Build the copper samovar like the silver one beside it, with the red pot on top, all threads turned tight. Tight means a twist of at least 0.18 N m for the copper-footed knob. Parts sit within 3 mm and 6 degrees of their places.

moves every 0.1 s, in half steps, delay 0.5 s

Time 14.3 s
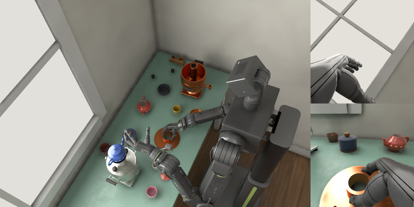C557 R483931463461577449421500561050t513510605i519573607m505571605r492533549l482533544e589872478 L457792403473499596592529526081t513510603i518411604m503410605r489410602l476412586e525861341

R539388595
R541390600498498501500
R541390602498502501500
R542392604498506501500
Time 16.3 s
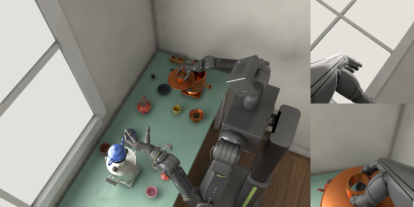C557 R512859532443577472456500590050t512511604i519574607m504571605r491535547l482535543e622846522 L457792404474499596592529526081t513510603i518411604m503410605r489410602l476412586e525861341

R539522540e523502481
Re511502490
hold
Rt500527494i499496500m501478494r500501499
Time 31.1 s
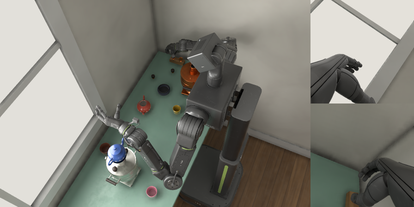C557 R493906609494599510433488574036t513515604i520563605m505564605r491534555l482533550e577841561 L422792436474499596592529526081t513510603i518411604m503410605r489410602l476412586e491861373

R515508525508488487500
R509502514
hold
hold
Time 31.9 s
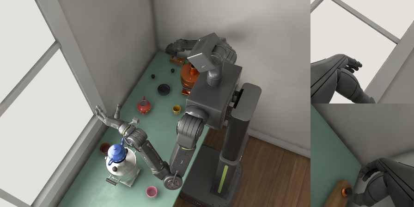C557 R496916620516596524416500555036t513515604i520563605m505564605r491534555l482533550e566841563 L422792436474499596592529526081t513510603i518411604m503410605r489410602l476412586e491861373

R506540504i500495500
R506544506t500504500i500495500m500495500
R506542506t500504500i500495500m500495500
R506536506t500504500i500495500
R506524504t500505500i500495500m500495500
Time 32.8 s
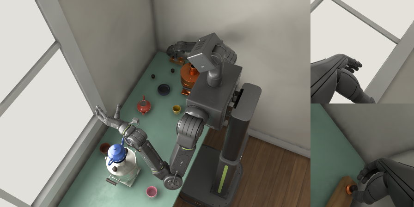C557 R497924622516596524416500555021t513522605i520555605m505555605r491534555l482533550e560844560 L422792436474499596592529526081t513510603i518411604m503410605r489410602l476412586e491861373

Ri500500499m500495500
Rm500495500
Rt500508498i499497499m500499499
Rt501512497i499494499m500499498r500500498l500500498
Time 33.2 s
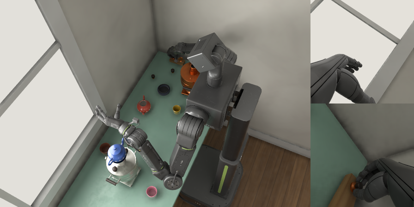C557 R497926623516596524416500555013t513525605i520550606m505550605r491534555l482533550e559845560 L422792436474499596592529526081t513510603i518411604m503410605r489410602l476412586e491861373

Rt500509498i499495499m500500498
Ri499495499m500498499r500500497l500500498
Rt501508498m500496498l500500498
Rt501509498i499494498r500500498
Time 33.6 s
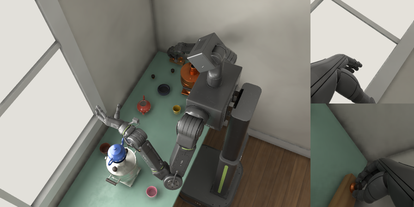C557 R497926623516596525416500555013t513522605i520548605m505546606r491534555l482533550e559845559 L422792436474499596592529526081t513510603i518411604m503410605r489410602l476412586e491861373

Rr500500498l501500498
Rr500500498
R501488497r500500498l500501498e499488503 L501488497e498490501
R501472497t502510497r500501498e499472503 L501472497e498474501
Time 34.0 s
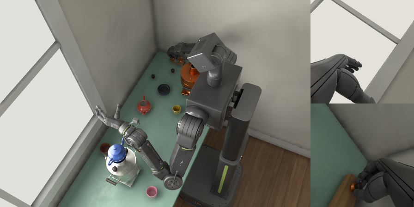C557 R497926623516596525416500555011t512524604i520547606m505548605r492534553l482533548e559845559 L422792436474499596592529526081t513510603i518411604m503410605r489410602l476412586e491861373

R502452499l500501498e501454502 L501452497e494456502
R504438499i498494498r500501498e503444503 L503440497e492444501
R503434497t501510498e505440502 L503436497e492440501
R501440497l500501499e500442500 L504442499e498442501
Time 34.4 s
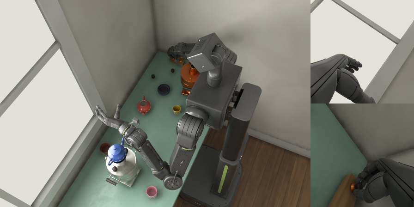C557 R497926623516596524416500555010t512524605i521546606m505547605r492534551l483533546e559844560 L422792436474499596592529526081t513510603i518411604m503410605r489410602l476412586e491861373

R501454497r500501499e490454497 L502456499e506452500
Rt502511497i498493497 Le507472502
Rm500496498 L501490497
hold
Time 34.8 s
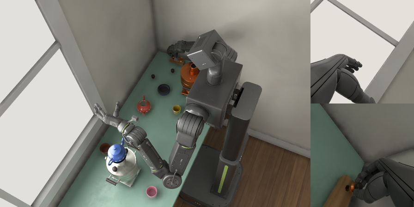C557 R497919623516596524416500555010t513524604i520547606m505547605r492535548l482534544e560837560 L422785436474499596592529526081t513510603i518411604m503410605r489410602l476412586e490853373

Rt502512497
Ri499492497
hold
hold
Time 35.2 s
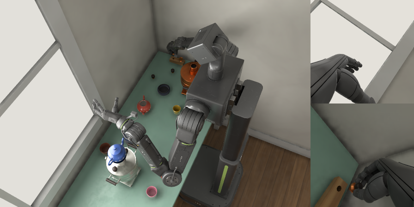C557 R497913623516596524416500555010t512524605i520547606m505547605r492536547l482535543e559831560 L422778436474499596592530526081t513510603i518411604m503410605r489410602l476412586e491847373

hold
R499498498e495516487
Re496528476
Re493536467
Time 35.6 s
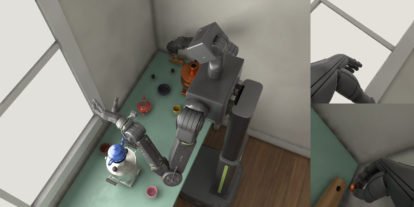C557 R497913623516596524416500555010t513524605i520547606m506547605r492536547l482535543e559831560 L422778436474499596592529526081t513510603i518411604m503410605r489410602l476412586e491847373

Re491538463
Re487538462
Re482536460
Re478534459
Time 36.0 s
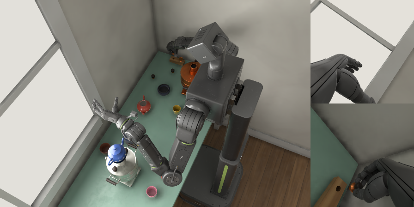C557 R497913623516596524416500555010t513525605i521546605m506547605r492536547l482535543e559832558 L422778436474499596592529526081t513510603i518411604m503410605r489410602l476412586e491847373

Re474532460
R504500499
hold
R504498499
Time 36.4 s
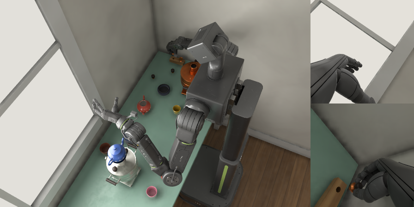C557 R497913623516596524416500555010t513525605i521546605m506547605r492536547l482535543e558838553 L422778436474499596592529526081t513510603i518411604m503410605r489410602l476412586e491847373

hold
hold
hold
R502474493t503513496i497491496m499495498
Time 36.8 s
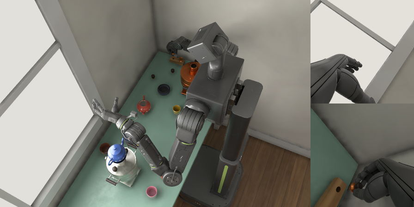C557 R497913623516596524416500555010t513525605i521546605m506547605r492536547l482535543e555842548 L422778436474499596592529526081t513510603i518411604m503410605r489410602l476412586e491847373

R501448485500498500500t503515495i497490496m499494498e530512488
R503416478500496500500t503516495e552512486
R508394468500492500500
R514378461500486500500i498489496
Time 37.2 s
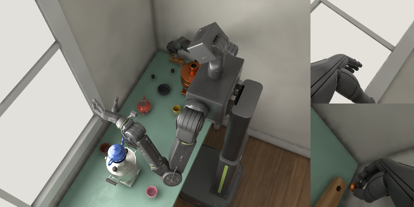C557 R497913623516596524416500555010t513525605i521546605m506547605r492536547l482535543e555842548 L422778436474499596592529526081t513510603i518411604m503410605r489410602l476412586e491847373

R521368455500480500500
R529368448500470500500
R537372443499464498500
R546382438499456498500
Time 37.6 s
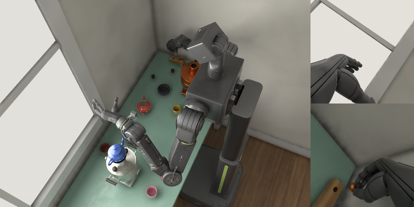C557 R497903620515596525415500553009t513525605i520547606m505547605r492536547l482535543e562844546 L422778436474499596592529526081t513510603i518411604m503410605r489410602l476412586e491847373

R552396436497452499500
R556410436498450501500e596452507
R559424438498450501500e589454499
R561436437498448501500e584458492
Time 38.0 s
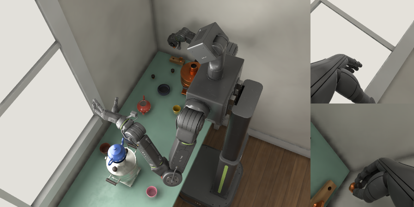C557 R501882613512595527409499542009t513525605i521546606m505546605r492536547l482535543e576842547 L422778436474499596592529526081t513510603i518411604m503410605r489410602l476412586e491847373

R565446436498448501500e579460484
R570454432498448501500e576466474
R573462429497450499500
R579474422498450501500
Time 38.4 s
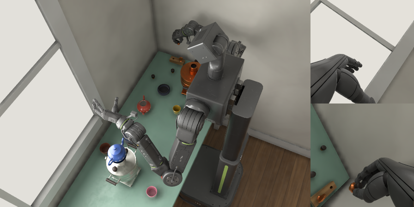C557 R509867603505595529402500518009t513525605i521546606m505546605r492536547l482535543e592835548 L422778436474499596592530526081t513510603i518411604m503410605r489410602l476412586e491847373

R583484416498450501500e577472446
R587498409498450501500e580466439
R587508403498450501500e575468430
R583522396498450501500i496489495m500495498
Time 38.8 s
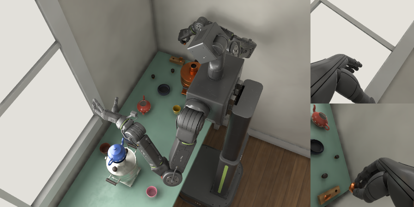C557 R519860593497596529400500490009t513525605i521546606m505546605r492536547l482535543e604829545 L422778436474499596592529526081t513510603i518411604m503410605r489410602l476412586e491847373

R574534394498450501500
R559544395498450501500
R543550398498450501500
R525556405498452501500
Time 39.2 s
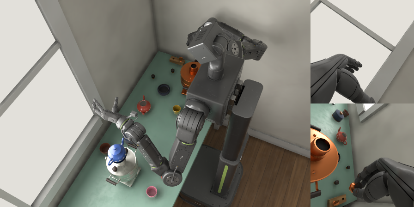C557 R532859580489596527407500464009t513525605i521546606m505546605r492536547l482535543e616825535 L422778436474499596592529526081t513510603i518411604m503410605r489410602l476412586e490847373

R509556410497454499500
R497552423497462499500
R489542438497470499500
R490528459498482501500t501515495
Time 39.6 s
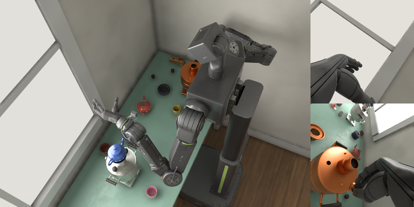C557 R542865563482596523420499440009t513525605i520546606m505546605r492536547l482535543e624824523 L422778436474499596592529526081t513510603i518411604m503410605r489410602l476412586e491847373

R494514477498490501500
hold
hold
hold
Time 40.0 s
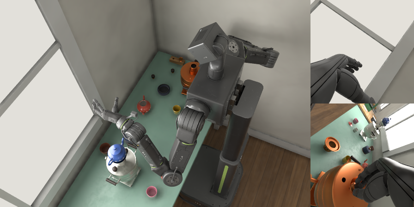C557 R543873551478596518435499424009t513525605i520546606m505546605r492536547l482535543e625824520 L422778436474499596592529526081t513510603i518411604m503410605r489410602l476412586e491847373

hold
hold
hold
R501500502
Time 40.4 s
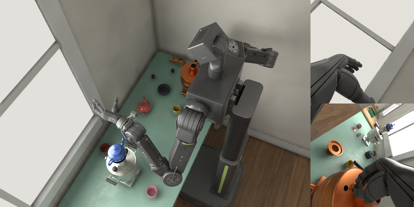C557 R542875548477596516438498421009t513524604i520546605m505546605r492536547l482535543e625824520 L422778436474499596592529526081t513510603i518411604m503410605r489410602l476412586e491847373

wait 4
R499500498
R499502498497500499500
R499504498495500498500
R500504500494500496500
R502506499494500496500
R502506499494500496500
R501506497494500496500
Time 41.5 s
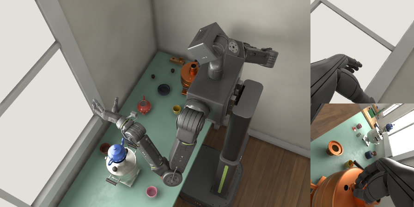C557 R542875548477596516438498421009t513524604i520546605m505546605r492536547l482535543e624824521 L422778436474499596592529526081t513510603i518411604m503410605r489410602l476412586e491847373

R501504497494500496500e499490522
R500504500494500496500e502484525
R500506500e503480527
R500506500e503482520
